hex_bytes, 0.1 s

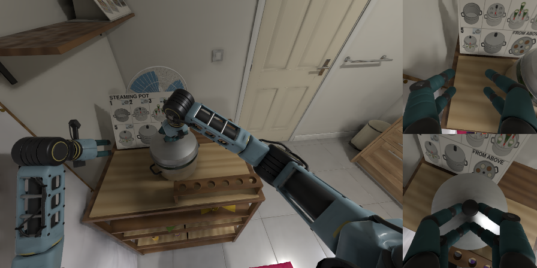R -112 415 432, -23 89 40, 86 0 51, 21, tips 19 -18 130, 19 19 131, -19 5 126, -19 -5 126. L -379 419 358, -13 74 66, 98 0 19, 51, tips 18 34 131, 19 -34 131, -19 -34 131, -19 34 131. Base. Camera 653, 0 69 73, 100 0 0

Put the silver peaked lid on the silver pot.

7DA8078537F98087FCF29800800800800800800800800800800800800800800800800800800883800800800800800800800800800800800800800800800
